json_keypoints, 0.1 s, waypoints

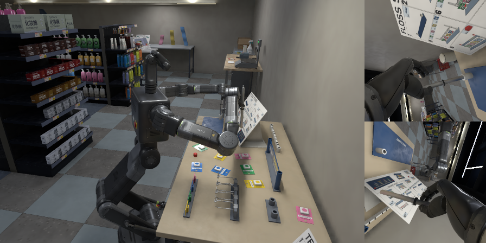R 557 -79 316, 84 10 -54, -12 99 0, 10, tips 15 32 124, 23 56 126, 5 57 125, -10 43 56, -22 41 51. L 682 347 210, 2 80 -60, -100 0 -3, 34, tips 15 -22 124, 24 -71 125, 7 -71 126, -10 -40 66, -22 -39 59. Base. Camera -257 -1324 827, 30 87 -40, 95 -32 1
{"right": {"points": [456.8, -90.5, 380.7, 559.1, -93.6, 316.3, 555.6, -64.0, 316.3], "thumb": [14.5, 31.7, 124.5], "index": [23.3, 56.0, 125.7], "middle": [5.3, 57.0, 125.0], "ring": [-10.1, 43.0, 55.8], "little": [-21.8, 41.3, 50.9]}, "left": {"points": [678.9, 250.9, 281.8, 654.5, 347.2, 209.2, 708.7, 346.9, 210.9], "thumb": [15.0, -22.1, 124.5], "index": [23.8, -71.5, 125.1], "middle": [6.7, -71.2, 125.7], "ring": [-10.1, -40.4, 65.9], "little": [-21.7, -39.5, 59.2]}, "base": [0.0, 0.0, 0.000]}

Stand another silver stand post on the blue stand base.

{"right": {"points": [420.1, 1.7, 305.5, 514.6, 35.2, 238.7, 506.2, 53.3, 239.0], "thumb": [15.9, 47.6, 119.5], "index": [21.7, 47.7, 122.7], "middle": [6.1, 50.5, 122.1], "ring": [-10.2, 43.2, 55.6], "little": [-21.1, 40.4, 51.9]}, "left": {"points": [679.3, 250.6, 280.1, 654.2, 347.5, 208.5, 708.7, 347.2, 209.7], "thumb": [15.2, -22.0, 124.4], "index": [23.6, -70.8, 125.1], "ring": [-10.1, -40.4, 66.1], "little": [-21.4, -39.5, 58.5]}, "base": [0.0, -0.1, 0.000]}
